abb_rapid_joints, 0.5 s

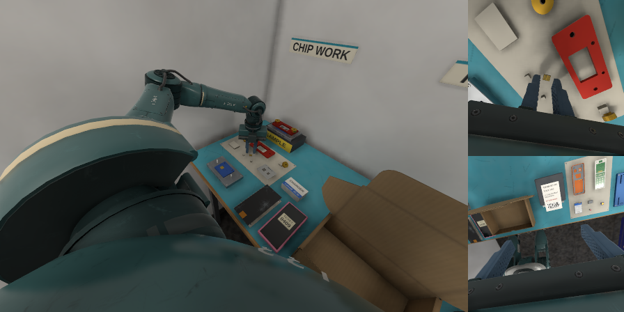R joints 156 47 -126 100 -47 101 -136, 372 -256 406, 0 0 -100, 0 -100 0, 110. L joints 92 67 -111 86 -88 71 -116, 466 433 34, 0 0 -100, 71 -70 0, 20. Torso joints 370. Base. Head 52 44. Camera 80 65 501, 45 57 -69, 79 -62 0
T_ROB_R: MoveAbsJ [156.3,47.3,-125.6,100.4,-47.1,101.3,-136.4], vmax, fine, tool0;
T_ROB_R: g_MoveTo 110.0;
T_ROB_L: MoveAbsJ [91.7,66.6,-111.1,85.8,-87.6,70.6,-115.9], vmax, fine, tool0;
T_ROB_L: g_MoveTo 20.4;
Set_torso [370.4];
Set_base [0.0,0.0,0.0];
Set_head [51.9,43.6];

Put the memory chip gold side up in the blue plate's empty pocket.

T_ROB_L: MoveAbsJ [90.7,65.9,-111.3,85.1,-88.2,69.3,-115.8], vmax, fine, tool0;
Set_base [-0.1,-0.1,0.0];
Set_head [51.8,43.6];
